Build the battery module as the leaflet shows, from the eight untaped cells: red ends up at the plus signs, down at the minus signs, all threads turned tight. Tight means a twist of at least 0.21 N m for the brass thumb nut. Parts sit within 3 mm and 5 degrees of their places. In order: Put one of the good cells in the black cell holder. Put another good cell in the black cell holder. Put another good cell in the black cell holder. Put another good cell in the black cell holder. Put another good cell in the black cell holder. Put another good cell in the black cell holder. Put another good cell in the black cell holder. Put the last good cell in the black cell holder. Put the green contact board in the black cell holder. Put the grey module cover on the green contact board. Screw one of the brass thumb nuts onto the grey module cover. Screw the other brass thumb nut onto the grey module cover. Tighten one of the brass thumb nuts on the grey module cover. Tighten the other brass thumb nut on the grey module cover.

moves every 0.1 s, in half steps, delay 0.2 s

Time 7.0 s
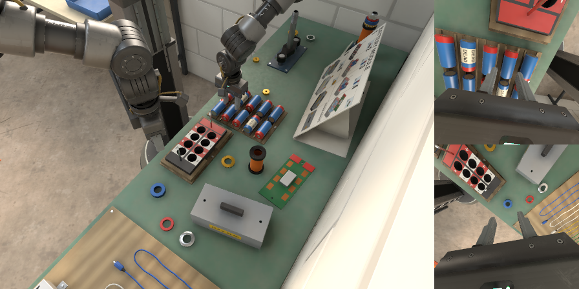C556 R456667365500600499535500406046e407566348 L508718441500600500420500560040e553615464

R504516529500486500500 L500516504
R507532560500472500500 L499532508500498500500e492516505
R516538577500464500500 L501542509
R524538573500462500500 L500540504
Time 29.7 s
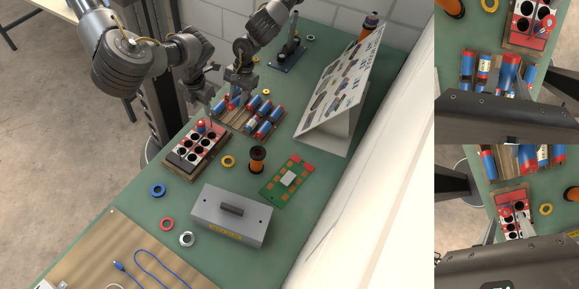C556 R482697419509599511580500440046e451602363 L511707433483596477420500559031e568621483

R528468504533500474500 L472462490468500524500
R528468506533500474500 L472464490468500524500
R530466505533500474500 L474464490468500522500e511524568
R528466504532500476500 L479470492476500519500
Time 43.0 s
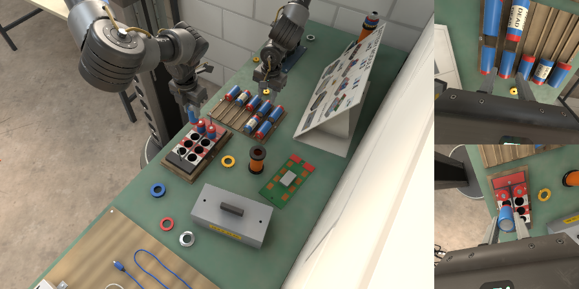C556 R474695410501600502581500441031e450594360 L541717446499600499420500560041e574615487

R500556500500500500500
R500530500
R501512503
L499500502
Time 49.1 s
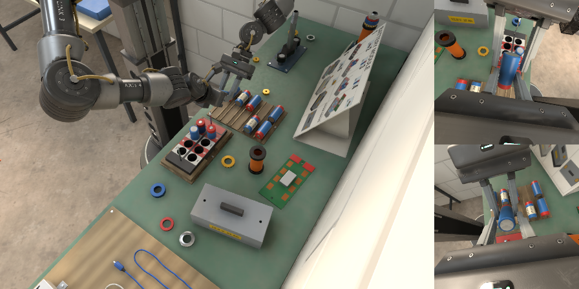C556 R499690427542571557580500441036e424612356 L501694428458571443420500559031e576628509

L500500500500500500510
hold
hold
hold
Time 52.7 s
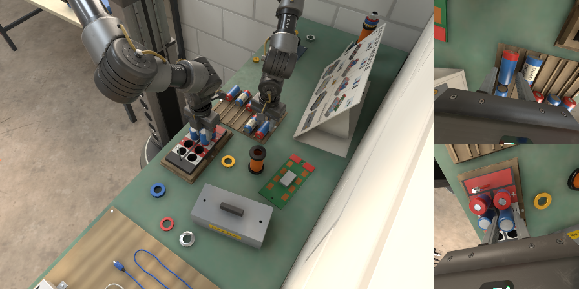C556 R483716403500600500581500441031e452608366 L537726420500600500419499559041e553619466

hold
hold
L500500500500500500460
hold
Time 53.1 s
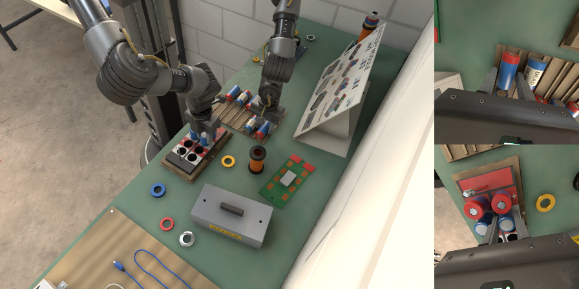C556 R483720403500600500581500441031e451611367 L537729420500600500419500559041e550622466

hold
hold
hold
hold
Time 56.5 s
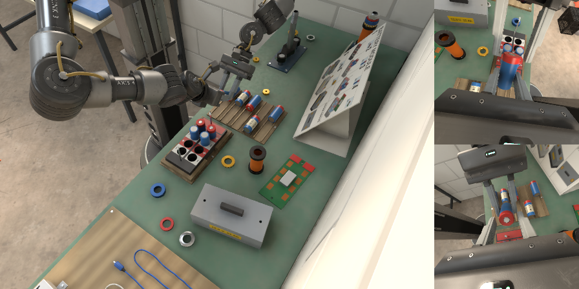C556 R498687425542571557580500440046e422609355 L501694428458571443420500560031e576627509

hold
R498498499501500498460
R500498500501500498460
R502500501500500500460
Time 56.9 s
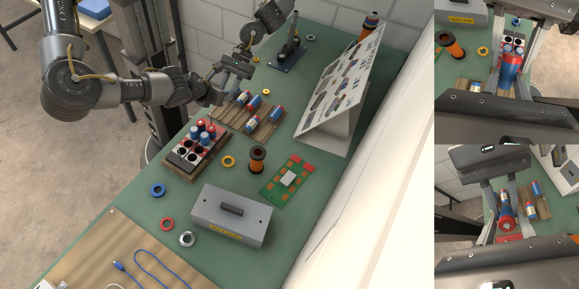C556 R499690427542571557580500440046e424611356 L501694428458571443420500560031e576627509

R502500501500500500463
R500500500
hold
L500498500500500500510
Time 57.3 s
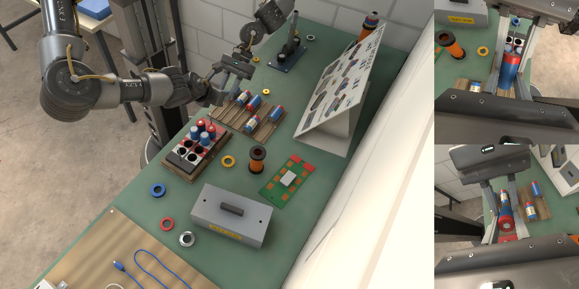C556 R499690427542570557580500440031e424612356 L501694429458571443420500560031e576627509

hold
hold
L500500500
R498496499 L501498503
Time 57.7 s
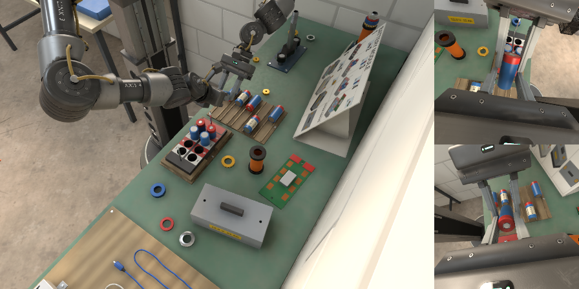C556 R499690427542570557580500440031e423612356 L501694428458571443420500560041e576627508

R490486488497500501500 L513480518
R477476475494500504500 L526466533503500497500
R466482470486500510500 L540484543512500490500
R459494472479500516500 L547518545523500483500
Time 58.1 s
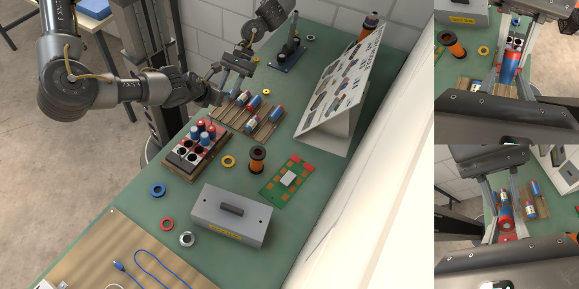C556 R498688425542571556580500440031e423611356 L503691431458571443420500560041e577626510

R454504470473500520500e519458490 L550544542530500477500e511462466
R453506465470500523500 L549554535532500476500
R452504463470498523500 L548560533535500475500
R451504465470498523500 L548560533535500475500
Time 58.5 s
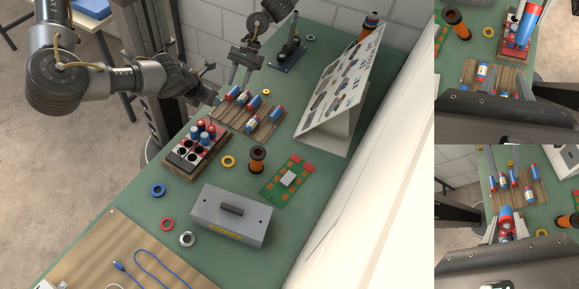C556 R489687419533584544580499440031e422603353 L512695440468584456420500560041e582618509

R449504466470500523500 L549558535533500474500
R449502466470500523500 L549554535533500474500
R451502467469500525500 L547554535532500476500
R451506465469500525500e565470516 L544550531532500478500
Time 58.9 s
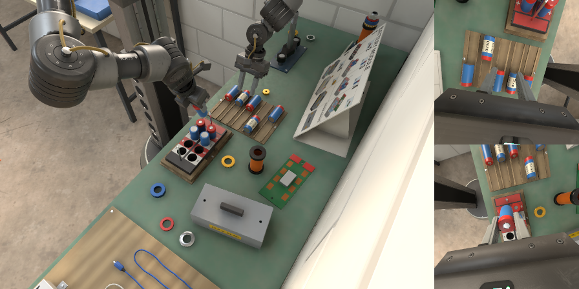C556 R479688411519595525580500440031e428595352 L522707446483596477420500560041e580615499

R455524466471500521500 L537542527527500480500
R462548471474498518500 L527528519518500485500
R474576484485500512500 L513516511512500492500
R489588494 L504506506
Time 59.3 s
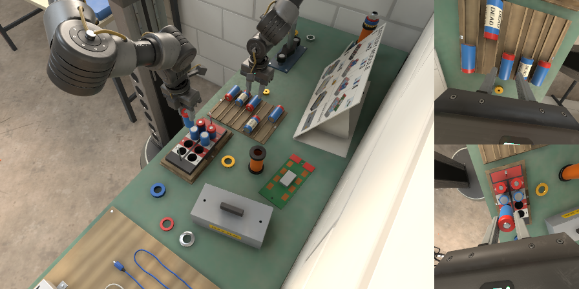C556 R470691404504600505580500441031e439590355 L530716452498600496420500560041e574616489

R496578499 L499502502
R498556499
R499530502e504516508
R501512503e507504505
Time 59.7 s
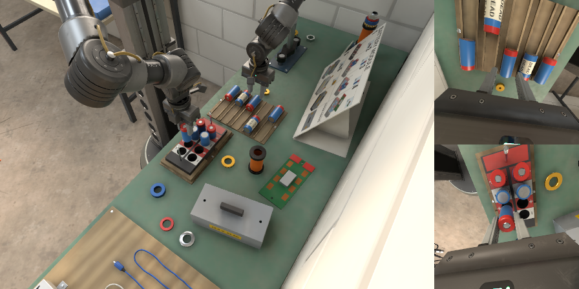C556 R468708403500600500580500441031e441603358 L531718453500600500420500560041e572617487

Re504498501
hold
hold
hold
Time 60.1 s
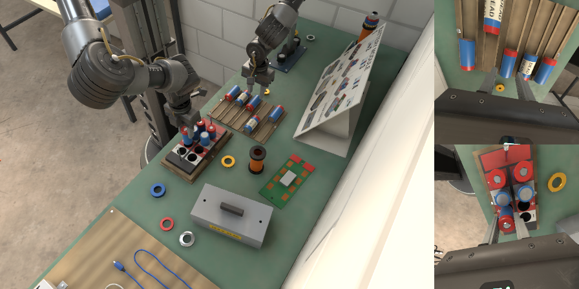C556 R468710403500600500580500441031e441605359 L531718453500600500420500560041e572617487

hold
R500510500 L499516502
R502520501 L499532504500498500500e490516498
R500526500 L499540504
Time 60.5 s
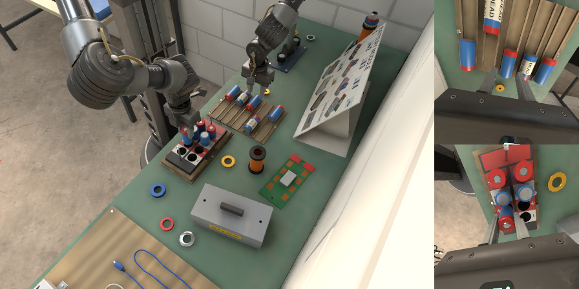C556 R468710403500600500580500441031e441605359 L531718453500600500420500560041e572617487

R501526498 L500538500
R500532500 L500536500
R499536502e488534510 L499532502
R499524502e487526506 L500518500
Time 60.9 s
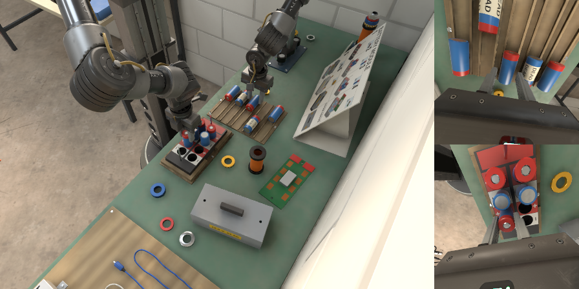C556 R468716403500600500580500441031e441608360 L531726453500600500419500559041e570621487

hold
hold
L500500500500500500460
hold
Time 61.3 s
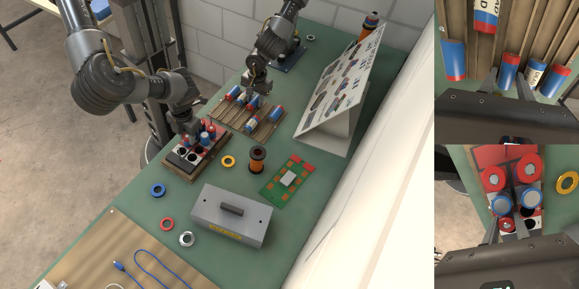C556 R468720403500600500580500441031e439613362 L531729453500600500419500559041e568624487

hold
hold
hold
hold
R500502500500500500510 L500480500
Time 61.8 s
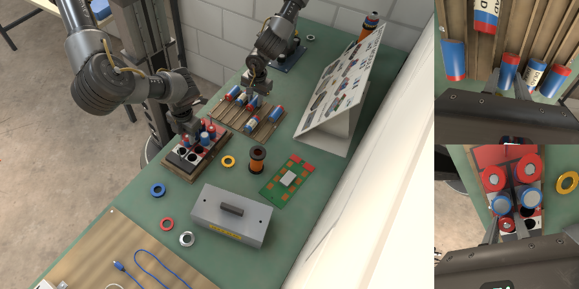C556 R468720403500600500580500441031e439613362 L531729453500600500419500559031e568624487

R500498500500500500506 L500458500
R500476500 L497432497497500501500
R502446501 L490418492494500504500e528452500
R502418501501500498500 L474424478485500512500e528460510
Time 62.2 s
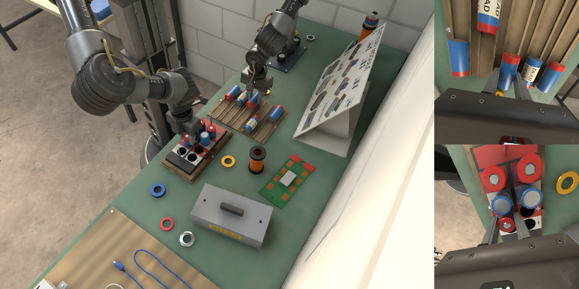C556 R468719403500600500581500441037e439613362 L531724453500600500419500559031e570622487

R505404504503500497509 L458442465476500519500e525480524
R519412513514500492500 L447458459470500523500e522500538
R536432524523500483500 L446464456468500524500e517512545
R545452529529500479500 L446466456468500524500e514518548
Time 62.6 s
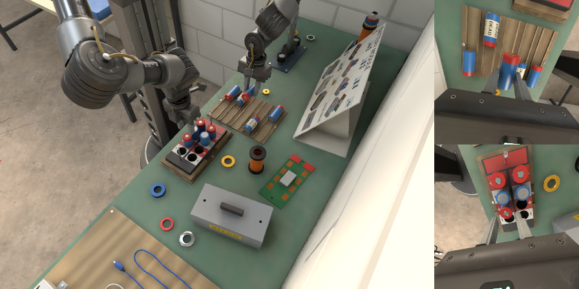C556 R469703403502600502581499441038e439603358 L525710448491599487419500559031e575614489

R546464532532500476500 L447464454468502524500e510522547
R548470533534500477500 L446464456468502524500e507526545
R548470531535500475500 L448464457468500524500e502530546
R550468531533500474500 L450464458468500524500e497534544
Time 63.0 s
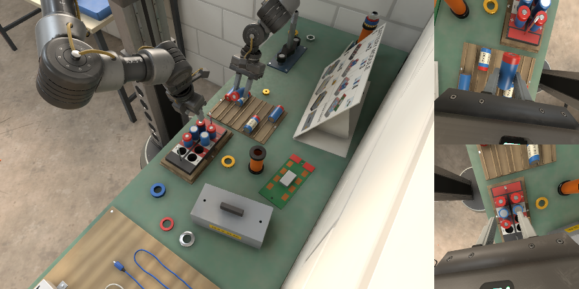C556 R479692410518595525580500441046e428598353 L512702438473589464420500560031e578618500

R548470531532500476500 L453466459468500522500e492534538
R548470531532500476500 L461472468474500518500
R545470529532500476500 L472478477480500514500
R536474524527502480500 L483488487
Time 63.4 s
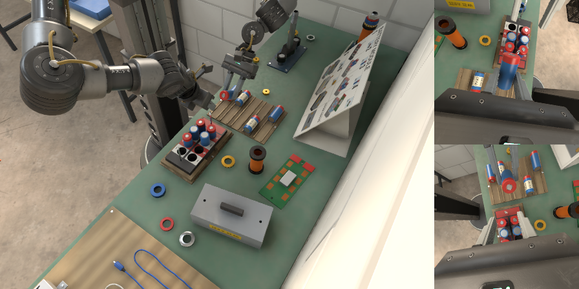C556 R488687416532584543581500441046e421601352 L504696431461577449420500560031e578623505

R524482515518502485500 L493496495494500504500
R514490509509500493500 L499498497
hold
R503498503503500499500 L500498500
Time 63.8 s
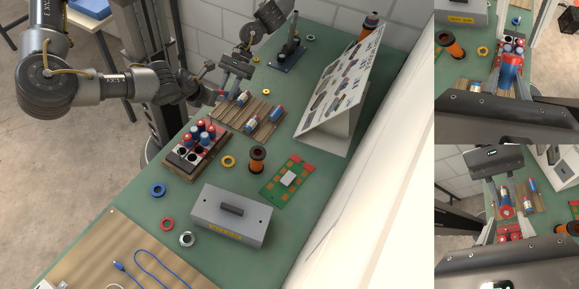C556 R494682420542572556580500440046e416605353 L501694429458571443420500560031e576627508

hold
hold
hold
R510516514
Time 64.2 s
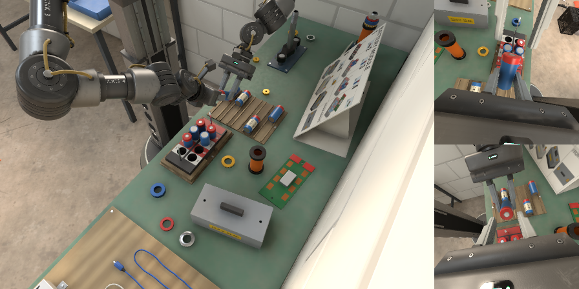C556 R495682421542571557580500440046e416606353 L501694428458571443420500560031e576627508

R520532527
R524540532
R522534527
R512522519
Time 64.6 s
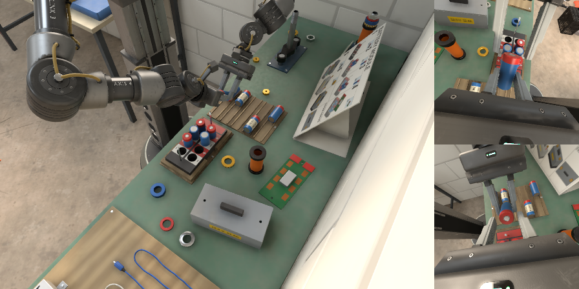C556 R497686424542571557580500440046e419609355 L501694428458571443420500560031e576627508

hold
hold
R500500500498500499460
R500500500498500499460
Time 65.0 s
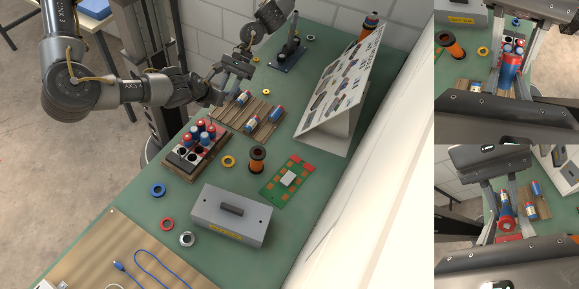C556 R499690427542571557580500440046e423613357 L501694428458571443420500560031e576627508

R502500501500500500460
R500498500500500500467
L500500500500500500510
hold
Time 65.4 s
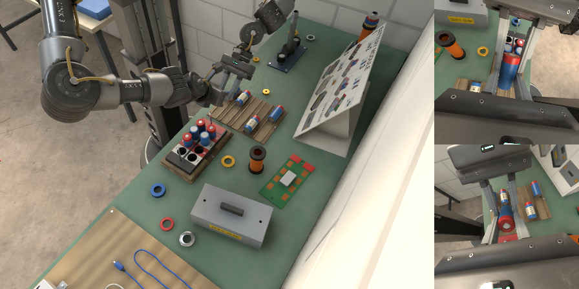C556 R500690427542571556580500440031e423613357 L501694428458571443420500560031e576627508

R500500500
hold
R499498497 L503496503
R490486488499500502500 L513480518
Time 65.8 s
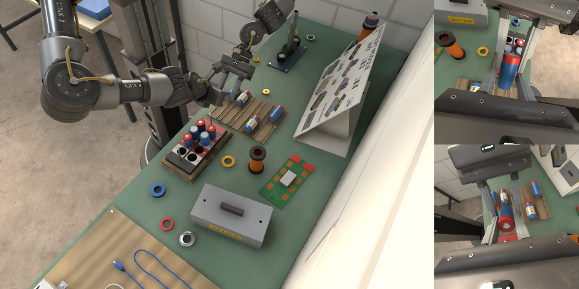C556 R499690427542571556580500440031e423613357 L501694428458571443420500560041e576627508

R480476473497500503500e485468484 L529466532503500497500
R473480464488500510500e494456481 L552484532512500490500
R470494461479500516500e511458487 L574516525523500483500
R469502457473500520500e522458491 L584542514530500477500
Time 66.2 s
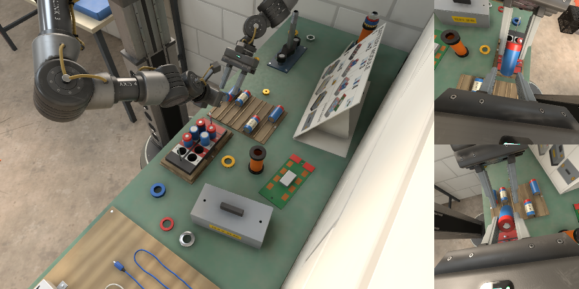C556 R497687423541573555580500440031e421610355 L505690433459572445420500560041e579624511

R469506452470500523500e531454492 L586554509532500476500
R468504454470498523500 L583560507534500477500
R466504453468498522500 L583558507535500475500
R466502453468500522500 L582556509535500475500
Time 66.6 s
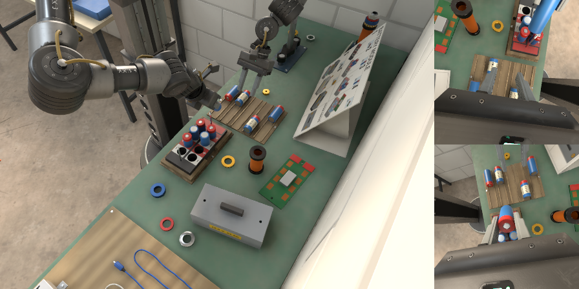C556 R490688414529587539580500440031e424601353 L522698436471587461420500560041e583615506

R464502453468500524500 L585556508533500474500
R464502453469500525500 L583556507533500474500e470490431
R466506453470500523500 L579550506531500475500e466494432
R470524455471500521500 L564538505525500479500
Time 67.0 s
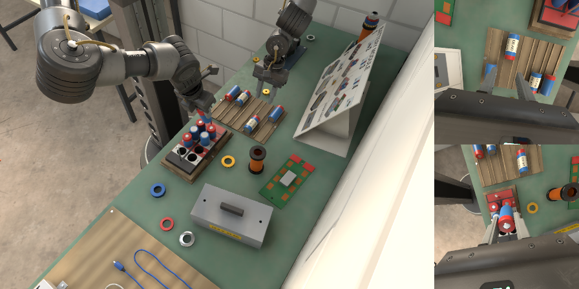C556 R483688405515597519580500441031e432594353 L539710437487598483420500560041e580611495

R474548460474498518500 L545528504518500485500
R482574479485498512500e530544522 L525516503512500492500
R492588493e514558520
R496578499e504554517 L502500501
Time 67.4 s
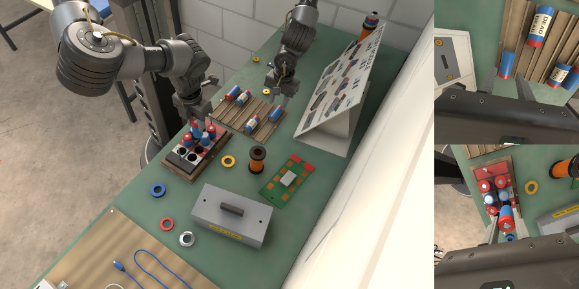C556 R478695396501600501581500441031e442592356 L551718438499600499420500560041e574611484

R498558499 L500500500
R500530500
R501512503
hold
